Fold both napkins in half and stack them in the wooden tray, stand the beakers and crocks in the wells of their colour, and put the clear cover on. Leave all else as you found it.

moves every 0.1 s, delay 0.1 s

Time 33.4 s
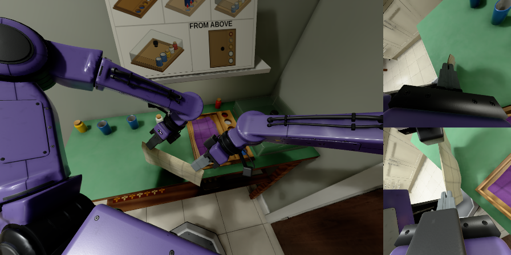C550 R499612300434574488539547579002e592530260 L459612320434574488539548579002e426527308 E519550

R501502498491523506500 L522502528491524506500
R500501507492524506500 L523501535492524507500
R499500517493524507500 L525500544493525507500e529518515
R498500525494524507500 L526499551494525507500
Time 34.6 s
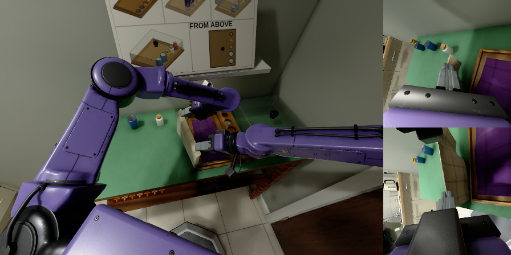C550 R503614321427561531568570523002e598534259 L489613363427561531568570523002e455547320 E519550

R542519521502510492500 L556519526503511492500e532538501
R544524518503507489500 L554524521503508489500e530537498
R544528514503505486500 L550528517504506486500e527533497
R542531511503503484500 L545531513504503484500e521531496
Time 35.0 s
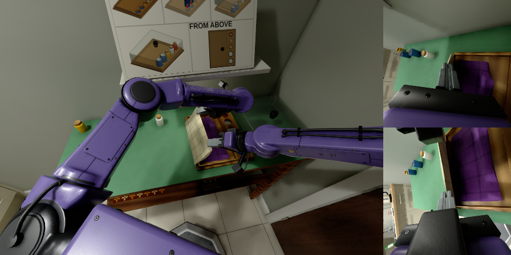C550 R516620328436565541575564516002e598534258 L507620372436565540575564516002e465560321 E519550

R538531509503501483500 L539531510504502483500
R534529507503500483500 L534530508504501483500
R529528505503500484500 L530528507504501484500
R525526504503500486500 L526526506504500485500
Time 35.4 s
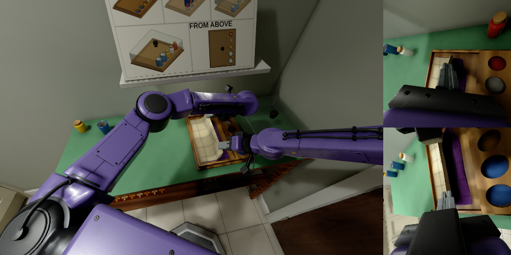C550 R528630331449574544586549517002e595531259 L519629375448574543585550516002e472568319 E519550

R520523504503501487500 L521522505504500486500
R516519503502501489500 L516518504503500488500
R510512502 L510512503
hold
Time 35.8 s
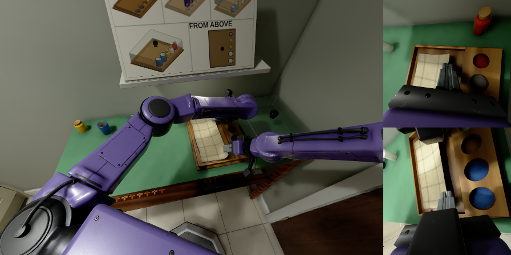C550 R535637332460579546592536518002e589530262 L526636376459579546591537518002e473572318 E519550

L502502501
hold
hold
hold
R500500499500500500515 L500500500500500500515
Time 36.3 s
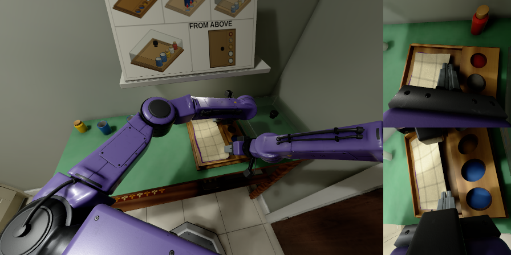C550 R536638333462580547592534518002e587529263 L527637376461580546592534518002e473573319 E519550

R500497499 L500497500
R503488497500500499500 L500487500501500499500
R508477494500502498500 L500476500501501498500e490487504
R521475486499505496500 L500471501503502497500e486483505
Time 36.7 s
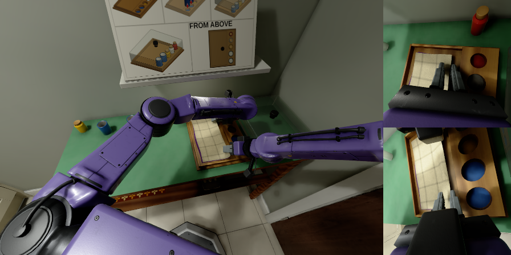C550 R536637332462580547592534518017e587529262 L527636376461580547592534518017e473572318 E519550

R534479477498508493540 L501473501505503495500e484486507
R550489471497511491540 L503481503508504493500
R561498469497513490514 L505490505509505492500
R569503473497514489500 L508496507510506492500
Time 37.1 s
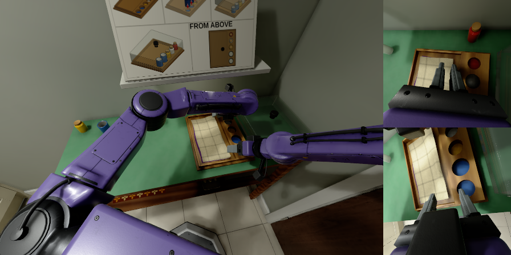C550 R545630327470582548595529511057e585519253 L527628377466579551594529517017e469568321 E519550

R574504479498513489500 L510498509511506493500
R577502488499512490500 L514498511511506493500
R579501494500511490500 L515498513511506493500
R580498498500511491500 L516497515511507493500
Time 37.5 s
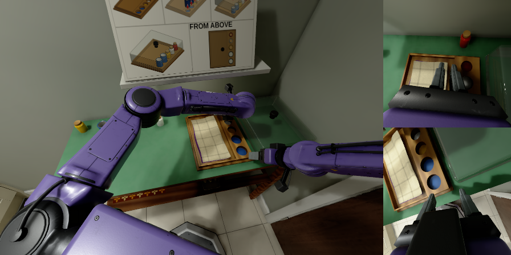C550 R564631319484586549598519498060e584514246 L530627379475575561597520514017e465566322 E519550

R580496501501511491500 L515497517511507494500
R579493502501512492500 L512497520512506494500e500505501
R578491502502513492500 L510497523512505493535e499505501
R575489502502513492500 L508497524512505493500e497507502
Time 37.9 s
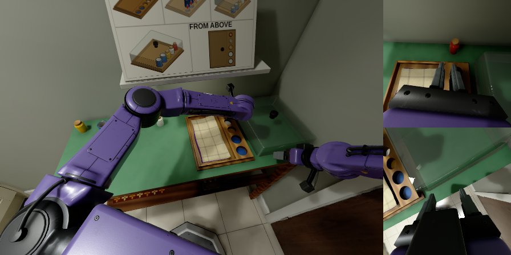C550 R592630319500586551598509485060e588514242 L535626385486568572599511509017e465567322 E519550

R569488502502512492500 L506497525511504493500
R557489502502510494500 L503497522509504494500
R544491502501508495500 L502497518508503495500
R527494501
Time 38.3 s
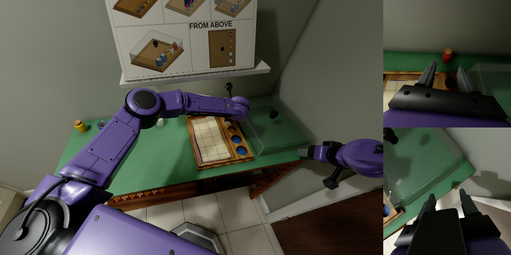C550 R614626320513585552596502472060e590515241 L537625393494559580600503505052e464568322 E519550

R514497500500503498500
hold
hold
hold
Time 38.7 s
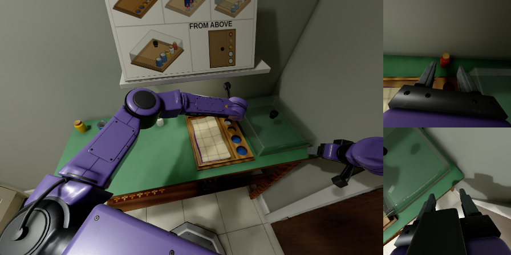C550 R621625320518584551595500468060e590515241 L537625395497556583600500503052e464568322 E519550

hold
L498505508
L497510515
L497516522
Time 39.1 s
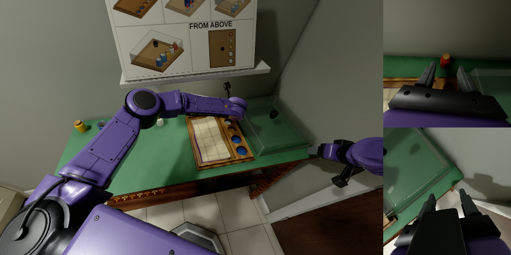C550 R621625320518584551594500467060e590515241 L537625396497556583600500503052e464569323 E519550

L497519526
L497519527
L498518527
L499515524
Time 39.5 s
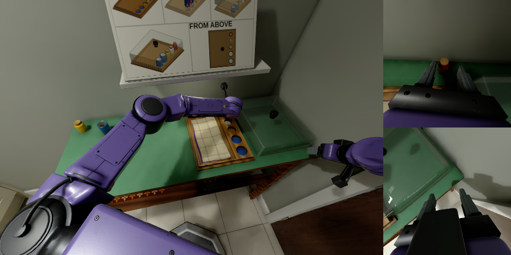C550 R621625320518584551595500467060e590515241 L536631404497556583600500504052e467573321 E519550

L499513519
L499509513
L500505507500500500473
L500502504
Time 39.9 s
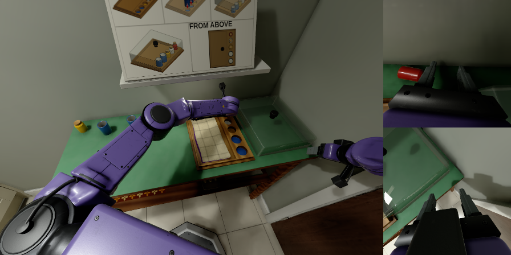C550 R621625320518584551595500467060e590515241 L536635410497556583600500504052e472578319 E519550

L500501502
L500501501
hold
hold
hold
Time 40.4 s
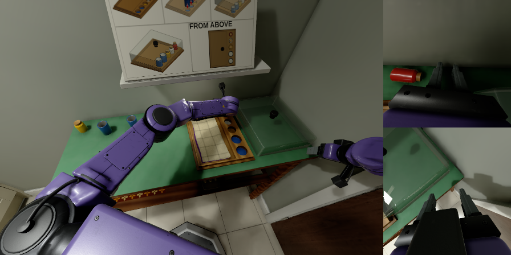C550 R621625320518584551595500467060e590515241 L536636411497556583600500504025e473579318 E519550

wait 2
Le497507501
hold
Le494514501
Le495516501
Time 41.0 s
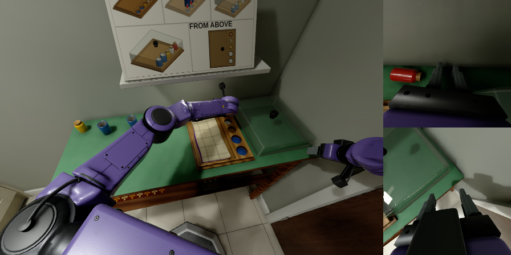C550 R621625320518584551595500467060e590515241 L536636411497556583600500504025e472581319 E519550

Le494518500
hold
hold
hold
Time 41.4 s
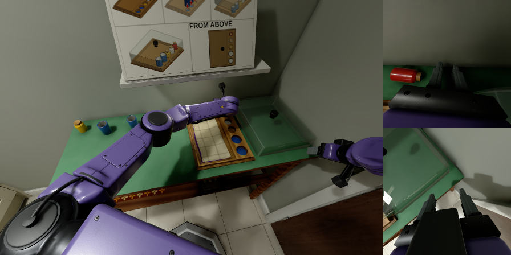C550 R621625320518584551595500467060e590515241 L536636411497556583600500504025e471585319 E519550

hold
hold
L499493491500500500540e488500505
L496487482499500500540
L487481472498499500540
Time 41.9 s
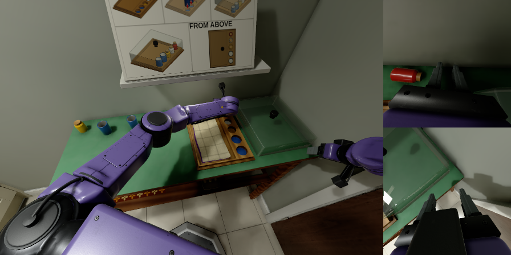C550 R621625320518584551595500467060e590515241 L536636411497556583600500504025e470586319 E519550

L477480467496499500517
L466486467494498500500e446493514
L458493472493498499500e445497511
L456501479493497499500
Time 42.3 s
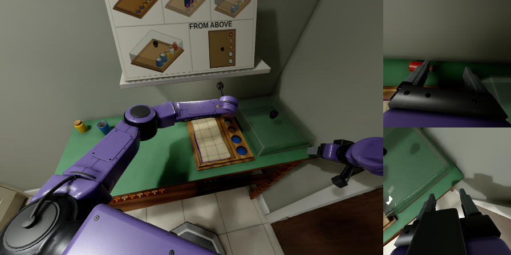C550 R621625320518584551595500467060e590515241 L530630401497559581600500504082e456583324 E519550

L458507487493497500500
L469513498
L480518509
L489522517498499500500
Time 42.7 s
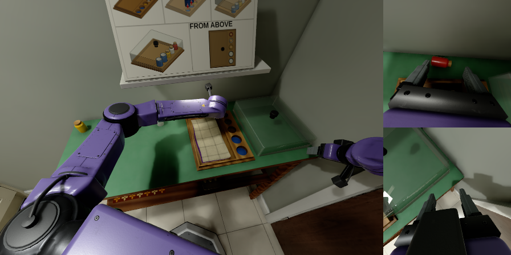C550 R621625320518584551595500467060e590515241 L518631396495564577600500507082e443583326 E519550

L494523522e507511498
L497521521
L498517519
L499511513
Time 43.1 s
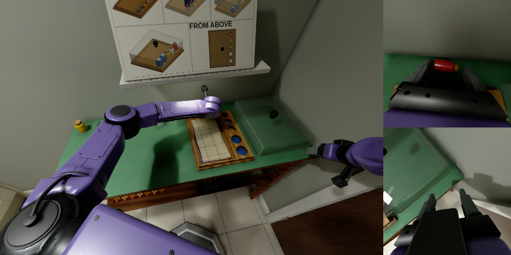C550 R621625320518584551595500467060e590515241 L515638402494566575600500508082e444586325 E519550

L500507508500500500471
L499504504
hold
hold
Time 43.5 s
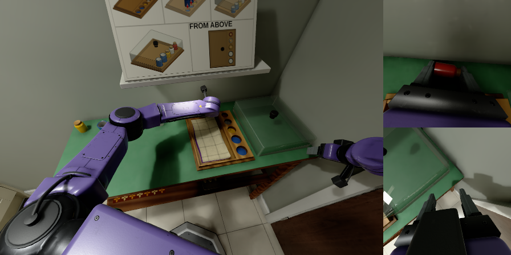C550 R621625320518584551595500467060e590515242 L515641406494566575600500508061e446587325 E519550

R500500501
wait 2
L497491495499499499500
L494480487497497499500
L487472471494492497500e477489502
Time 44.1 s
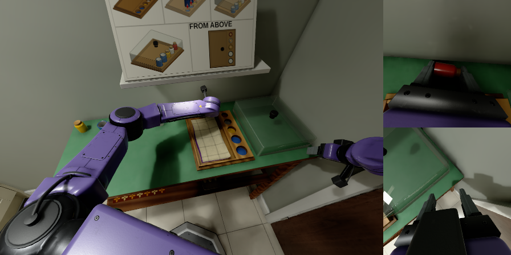C550 R621625320518584551595500467060e590515242 L514641406494566575600500508061e446587325 E519550

L480470457490488495500e472488502
L474475447487484493500e467492500
L471482442486482492500
L471490438485481493500
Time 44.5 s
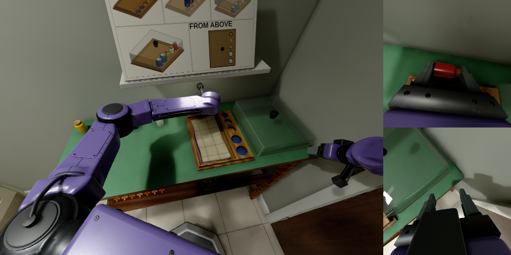C550 R621625320518584551595500467060e590515241 L510633397491571570599497516061e437583326 E519550

L472495435485481493500e471491497
L475498431484481493500e472492496
L476501428484481492500e473493495
L477503427484481492500e476489495
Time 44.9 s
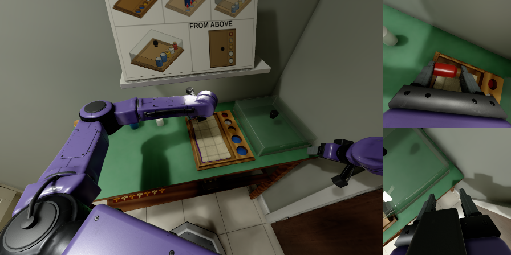C550 R621625320518584551595500467060e590515241 L501630377485582556593492536061e427580325 E519550

L478504426484481493500e474490494
L478505426484481493500e474490493
L478504426484481493500e474490492
L477503428484481493500e471492490
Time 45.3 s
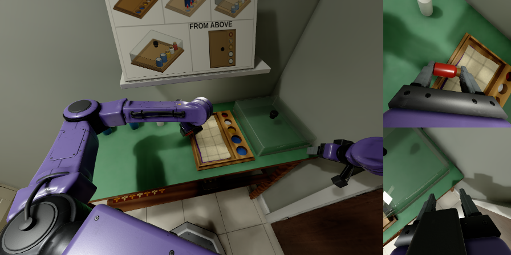C550 R621625320518584551595500467060e590515241 L494631351484592536581492558061e419578323 E519550

L477503431484481493500
L479505438486483493500
L483509448488485494500
L488516463491490496500
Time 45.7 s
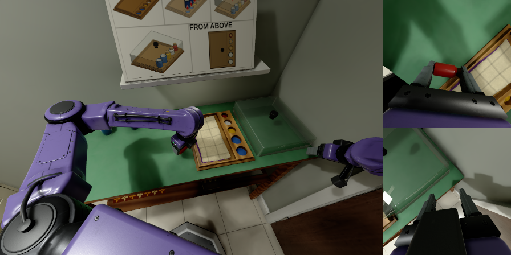C550 R621626320518584551595500467060e590515242 L486633330487598518568496574061e410576320 E519550

L493523478494494498500
L497526490e495516497
L499524496
L500516499
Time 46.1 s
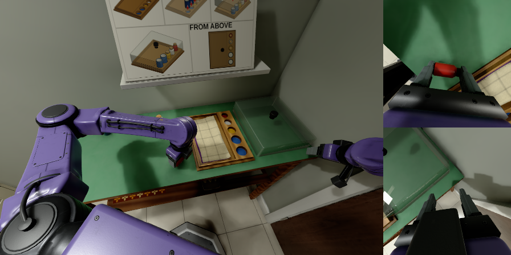C550 R621626320518584551595500467060e590515242 L484638321489599509561500579061e406578318 E519550

L500508499
hold
hold
hold
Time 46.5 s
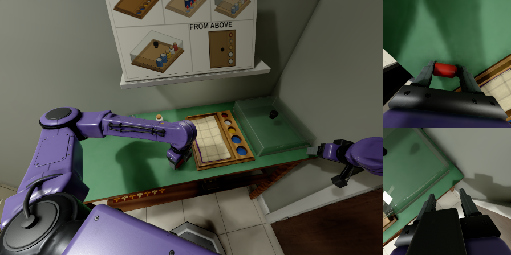C550 R621625320518584551595500467060e590515242 L483642321489599509560500580061e406580318 E519550

L500503500
L500503500500500500515
hold
L500501500
hold
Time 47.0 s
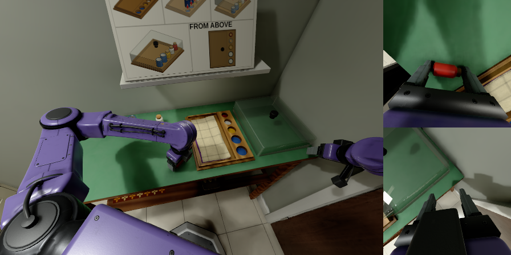C550 R621625320518584551595500467060e590515241 L483643320488599508560500580076e406580317 E519550

L500497499
L500488500
L500478500
L500473500499501499500
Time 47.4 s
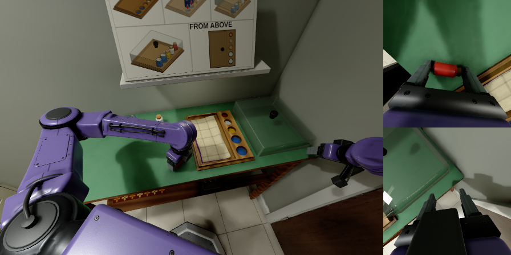C550 R621625320518584551595500467060e590515242 L483642320489599509560500580076e406580317 E519550

L501474500498503499500
L501481501496507499500
L503488501493512499500
L504494502491517499500e499504500
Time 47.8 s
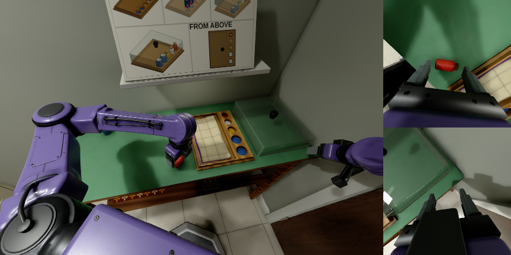C550 R621625320518584551595500467060e590515242 L483634320490599507563501578076e405575317 E519550

L504498502489520499500e502507501
L504500502489521499500e501508501
L504500502488522498478e503508501
L504500502488522498500e505508502
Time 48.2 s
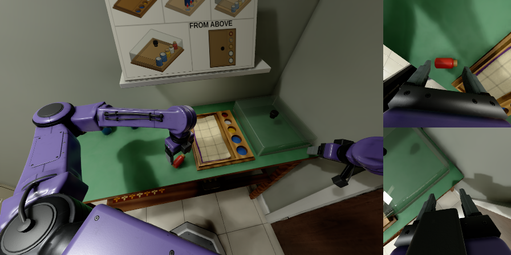C550 R621625320518584551595500467060e590515241 L485632321491600498577508563076e406576317 E519550

L504501503488522498500
L504501503488522498500
L504501503489522498500
L504501502489522498500
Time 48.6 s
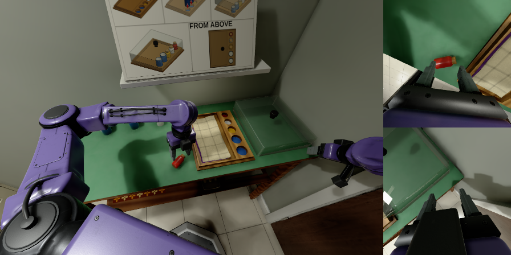C550 R621625320518584551595500467060e590515241 L486632322491599487590513541054e407579318 E519550

L503501502488522498500
L503500502488522498500
L503500503488522498500e513507505
L503500503489522498500
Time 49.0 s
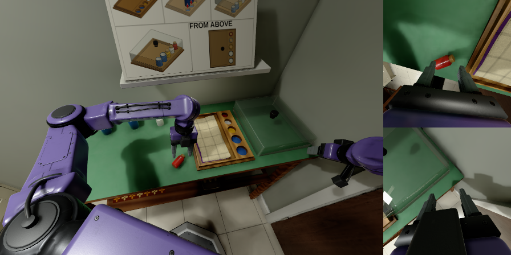C550 R621625320518584551595500467060e590515241 L487633322489597478597515519054e411580320 E519550

L503500503489522498500
L503500503489522499500
L502500503488522499500
L502500503488522499500
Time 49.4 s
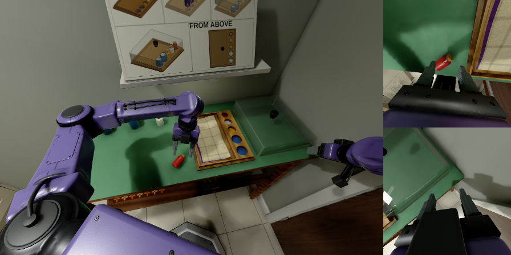C550 R621625320518584551595500467060e590515241 L488632323485594469599514493054e415581321 E519550

L502500503488521498500
L502500503488521498500e519504505
L502500504489521498500
L502500504489521498500
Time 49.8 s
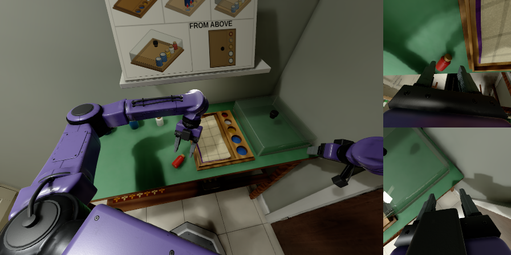C550 R621625320518584551595500467060e590515241 L489633324478589461594510468054e421582323 E519550

L502500503490519498500e518493505
L502500503492516499500
L501499502494512499500e513489504
hold
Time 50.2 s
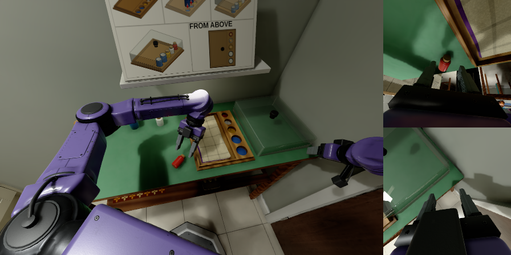C550 R621625320518584551595500467060e590515241 L489633326469584456584502445054e426581325 E519550

hold
hold
L500500500500501500500
hold
